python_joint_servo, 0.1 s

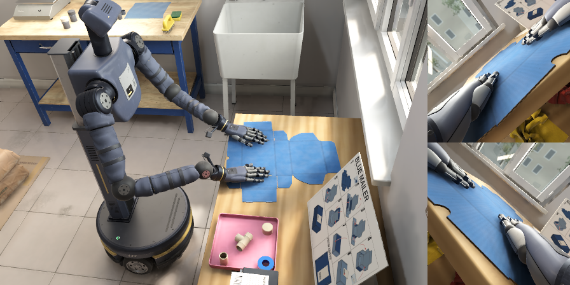R joints 19 33 -33 90 23 -32 16, 612 -198 731, 35 12 -93, 88 30 37, 30, tips 56 104 74, 26 144 96, 4 155 100, -18 145 97, -40 122 86. L joints 22 13 -46 89 -13 -49 46, 595 26 730, 36 -7 -93, -91 19 -37, 31, tips 55 -104 74, 27 -145 94, 4 -156 99, -18 -147 95, -41 -123 84. Torso joints 655. Base. Camera 742 -1330 1961, -16 74 -65, 99 14 -9
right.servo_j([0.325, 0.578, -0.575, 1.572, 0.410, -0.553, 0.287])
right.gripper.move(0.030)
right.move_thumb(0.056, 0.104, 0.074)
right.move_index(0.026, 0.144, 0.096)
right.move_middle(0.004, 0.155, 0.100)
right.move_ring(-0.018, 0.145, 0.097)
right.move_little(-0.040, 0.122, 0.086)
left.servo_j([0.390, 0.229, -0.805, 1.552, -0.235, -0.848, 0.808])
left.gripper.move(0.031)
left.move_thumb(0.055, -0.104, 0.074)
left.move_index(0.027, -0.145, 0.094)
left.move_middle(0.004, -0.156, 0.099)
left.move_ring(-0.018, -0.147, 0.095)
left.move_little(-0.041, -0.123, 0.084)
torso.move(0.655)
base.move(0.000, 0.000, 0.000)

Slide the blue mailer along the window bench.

right.servo_j([0.256, 0.540, -0.548, 1.652, 0.310, -0.624, 0.335])
right.gripper.move(0.026)
right.move_index(0.029, 0.143, 0.096)
right.move_middle(0.006, 0.150, 0.105)
right.move_ring(-0.017, 0.142, 0.101)
right.move_little(-0.040, 0.124, 0.083)
left.servo_j([0.342, 0.297, -0.792, 1.632, -0.186, -0.861, 0.782])
left.gripper.move(0.015)
left.move_thumb(0.055, -0.105, 0.074)
left.move_index(0.026, -0.140, 0.099)
left.move_middle(0.003, -0.149, 0.107)
left.move_ring(-0.018, -0.143, 0.100)
left.move_little(-0.040, -0.122, 0.085)
